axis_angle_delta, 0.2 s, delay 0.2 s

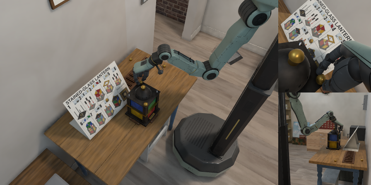R 492 351 221, 0 0 -100, 87 48 0, 0, tips 5 44 148, 34 68 150, 8 54 83, -13 50 73. Base. Camera -16 1113 1285, 34 -51 -79, -82 -57 1

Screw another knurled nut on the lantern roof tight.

position: 0.0 0.0 0.0; rotation: -0.75 0.32 -0.58 0.1; thumb: 1.6 0.7 -0.3; index: -0.8 -0.8 -0.4; middle: 0.0 0.0 0.0; ring: 0.0 0.0 0.0
base: 0.0 0.0 0.0
